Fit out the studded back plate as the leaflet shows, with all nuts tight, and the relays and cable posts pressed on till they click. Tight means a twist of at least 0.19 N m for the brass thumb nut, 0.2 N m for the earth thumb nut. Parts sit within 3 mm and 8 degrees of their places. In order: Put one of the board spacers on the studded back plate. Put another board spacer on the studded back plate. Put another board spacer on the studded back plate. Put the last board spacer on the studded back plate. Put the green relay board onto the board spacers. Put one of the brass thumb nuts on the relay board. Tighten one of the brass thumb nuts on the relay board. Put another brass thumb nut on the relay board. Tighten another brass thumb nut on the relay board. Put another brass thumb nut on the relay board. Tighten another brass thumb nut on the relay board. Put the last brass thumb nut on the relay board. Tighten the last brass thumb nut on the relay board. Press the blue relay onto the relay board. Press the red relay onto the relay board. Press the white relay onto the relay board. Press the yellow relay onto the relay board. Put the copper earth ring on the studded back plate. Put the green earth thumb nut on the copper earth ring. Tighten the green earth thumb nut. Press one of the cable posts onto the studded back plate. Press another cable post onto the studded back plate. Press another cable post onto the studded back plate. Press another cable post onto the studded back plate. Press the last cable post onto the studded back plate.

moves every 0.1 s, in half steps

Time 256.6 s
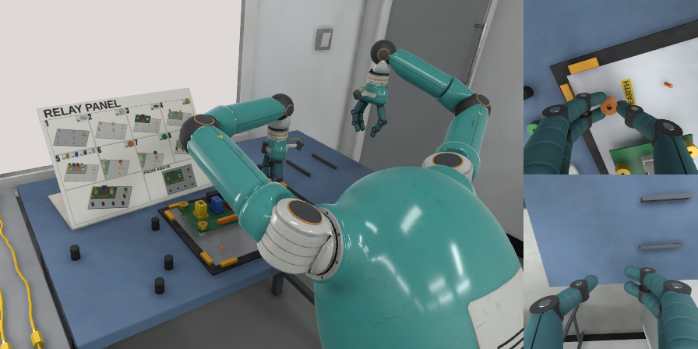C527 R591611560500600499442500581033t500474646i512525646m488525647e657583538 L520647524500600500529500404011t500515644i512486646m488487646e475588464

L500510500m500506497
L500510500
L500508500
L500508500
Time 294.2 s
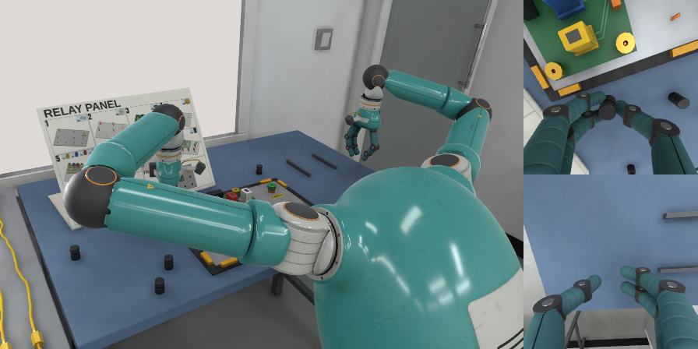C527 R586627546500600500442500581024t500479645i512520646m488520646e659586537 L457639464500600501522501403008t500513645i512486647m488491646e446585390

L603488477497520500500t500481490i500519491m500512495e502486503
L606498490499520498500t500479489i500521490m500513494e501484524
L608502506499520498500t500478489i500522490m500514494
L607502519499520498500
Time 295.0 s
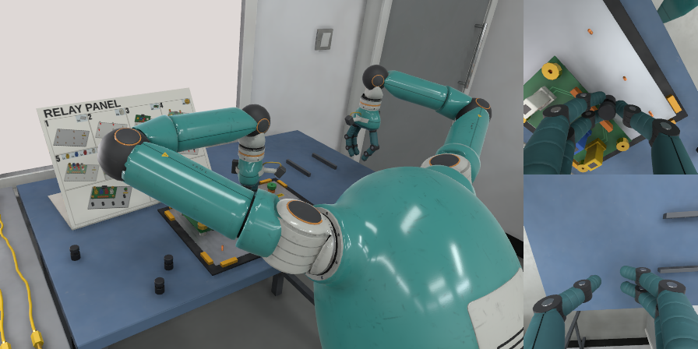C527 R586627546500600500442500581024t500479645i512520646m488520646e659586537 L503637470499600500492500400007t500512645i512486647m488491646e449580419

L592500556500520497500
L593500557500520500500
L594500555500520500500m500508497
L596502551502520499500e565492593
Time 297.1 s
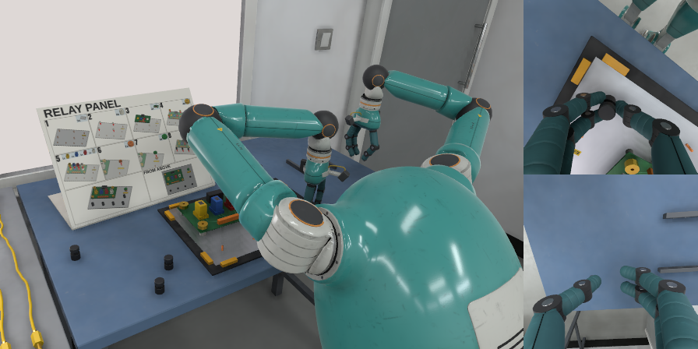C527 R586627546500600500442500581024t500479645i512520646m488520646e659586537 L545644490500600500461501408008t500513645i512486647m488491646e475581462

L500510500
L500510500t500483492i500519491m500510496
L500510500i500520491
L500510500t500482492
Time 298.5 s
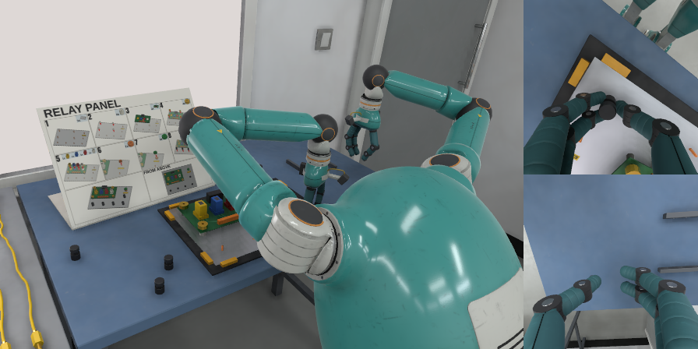C527 R586627546500600500442500581024t500479645i512520646m488520646e659586537 L545646490500600501461501408007t500512645i512486646m488492646e475582462

L500510500
L500512500
L498516501
L498520501m500509497
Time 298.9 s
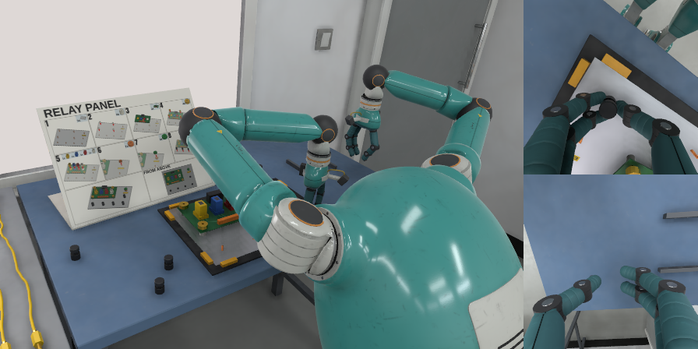C527 R586626546500600500442500581024t500479645i512520646m488520646e659586537 L545647490500600501461501408005t500512644i512485646m488495644e475583463

L497522500i500524488
L502516499i500526487m500501501
Lt500479489m500495503
L500512500i500521491m500505497
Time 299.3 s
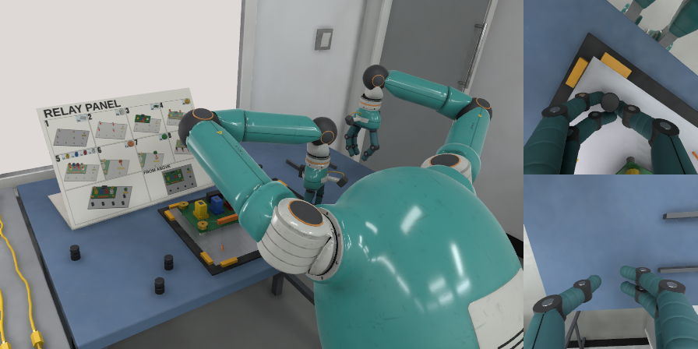C527 R586627546500600500442500581024t500479645i512520646m488520646e659586537 L545648489500600501461501408001t500511644i512485647m488501642e475584463

L500510500
L501506502
L501504502i500523491m500503499
hold
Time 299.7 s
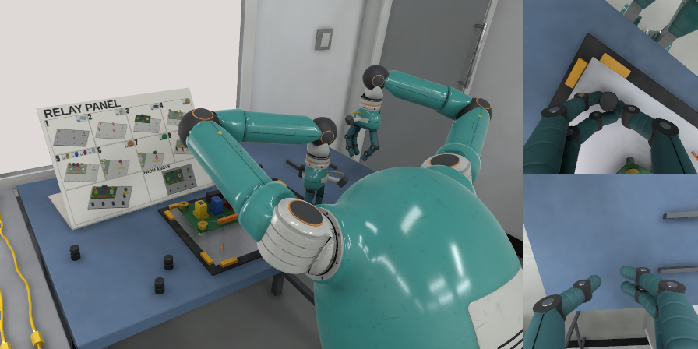C527 R586627546500600500442500581024t500479645i512520646m488520646e659586537 L545648489500600500461501408000t500510643i512483647m488503640e475584463

hold
hold
L500510503
L500514503
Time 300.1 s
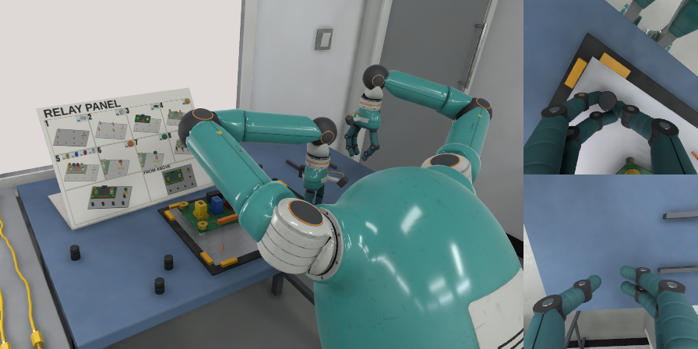C527 R586626546500600500442500581024t500479645i512520646m488520646e659586537 L545648489500600501461501408000t500510643i512483647m488504640e475584463

L501516504
L501516504t500482491i500525489
L501516504t500481490i500523490
hold
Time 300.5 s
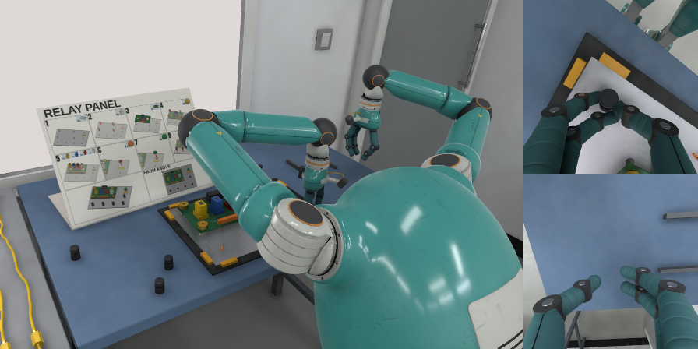C527 R586626546500600500442500581024t500479645i512520646m488520646e659586537 L545649489500600501461501408000t500510643i512483647m488505639e475584463

hold
L501506504
L501496504
L501488504
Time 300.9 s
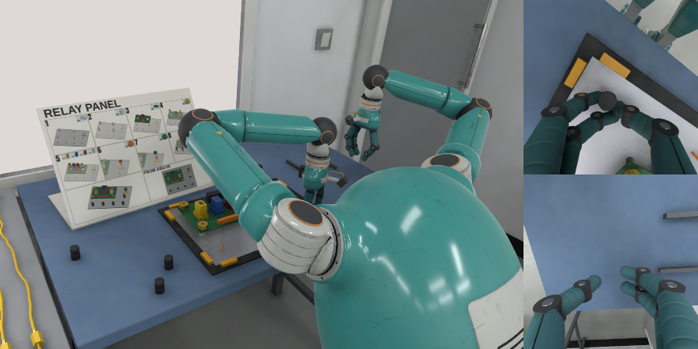C527 R586627546500600500442500581024t500479645i512520646m488520646e659586537 L545648489500600500461500408000t500509643i512483647m488504640e475584463

L502482503
L502478499
L500480500
L498488501
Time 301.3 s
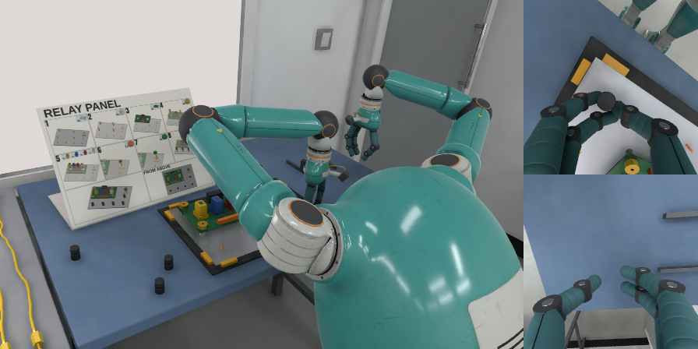C527 R586626546500600500442500581024t500479645i512520646m488520646e659586537 L545644490500600501461501408000t500509643i512482648m488504640e475582462

hold
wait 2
L500502500
L500506500
L502510499
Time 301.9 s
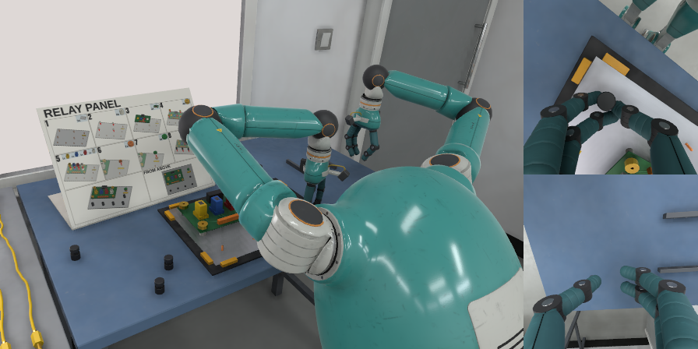C527 R586627546500600500442500581024t500479645i512520646m488520646e659586537 L545644490500600501461501408000t500509643i512482648m488504640e475582462

L502510499
L500510500
L500510500
L500510500
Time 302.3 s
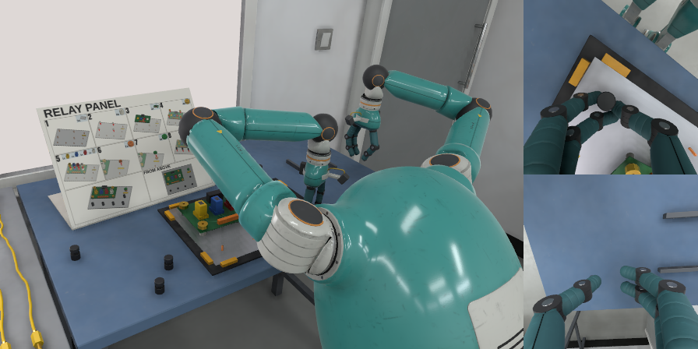C527 R586627546500600500442500581024t500479645i512520646m488520646e659586537 L545646490500600500461500408000t500509643i512482648m488504640e475583463

L501510502
L501510502
L500510500
L500510500
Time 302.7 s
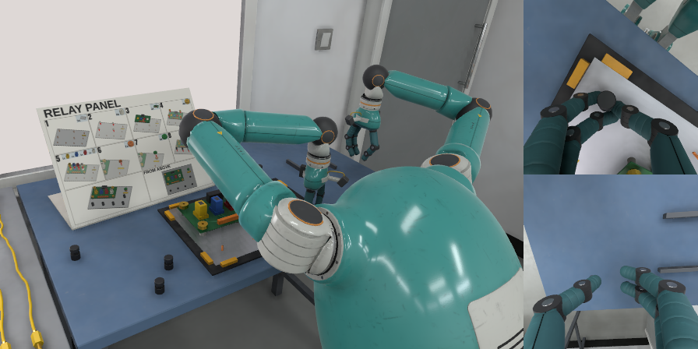C527 R586627546500600500442500581024t500479645i512520646m488520646e659586537 L545648490500600500461501408000t500509643i512482648m488504640e475584463

L498512501
L498512501t500483492i500525490m500502499
hold
hold
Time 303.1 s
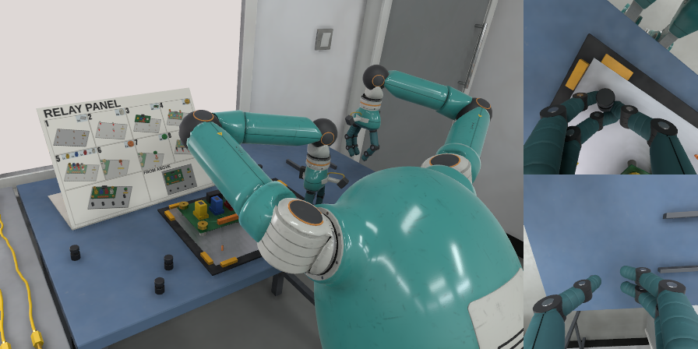C527 R586627546500600500442500581024t500479645i512520646m488520646e659586537 L545649490501600501461501408000t500508643i512481648m488504640e475585463

L498504501t500485492i500527489
L498500501
L498500501
L497500500
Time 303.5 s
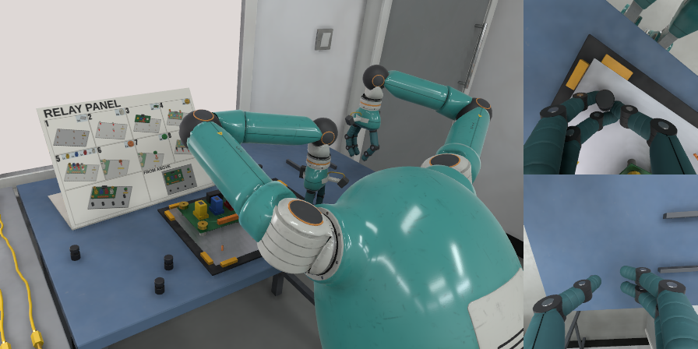C527 R586627546500600500442500581024t500479645i512520646m488520646e659586537 L546649490500600500461501408000t500508643i512481648m488504640e475584463

hold
hold
hold
L498504501
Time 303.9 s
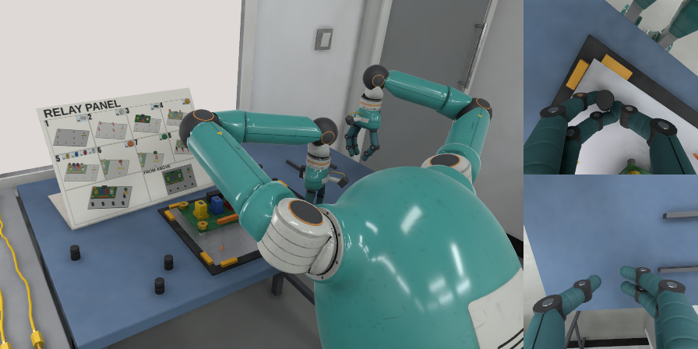C527 R586627546500600500442500581024t500479645i512520646m488520646e659586537 L546649490501600501461501408000t500508643i512481648m488504640e475584463

L498508501
L496512501
L496512501
hold
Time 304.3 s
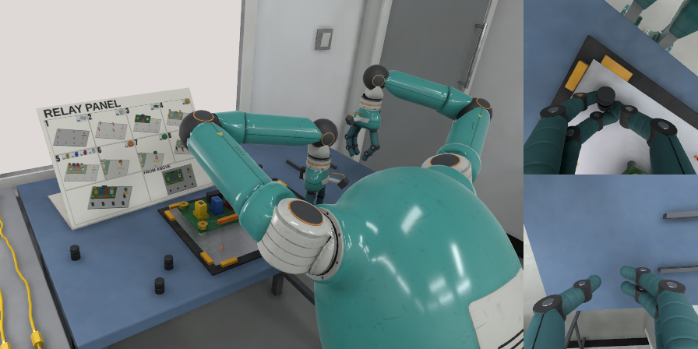C527 R586626546500600500442500581024t500479645i512520646m488520646e659586537 L546649489501600501461501408000t500507642i512481648m488504640e475585463

hold
L496500501
L496490501e502484496
L497482502e502482496
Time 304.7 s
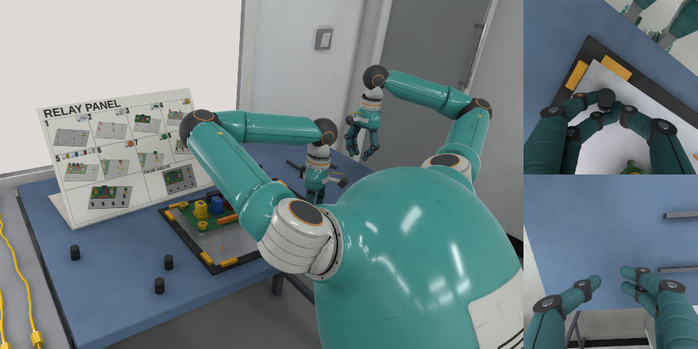C527 R586627546500600500442500581024t500479645i512520646m488520646e659586537 L545648490500600501461501408000t500507643i512481648m488504640e475584463

L498478501i500528488m500503499
L500478500
L500480500
L500486500
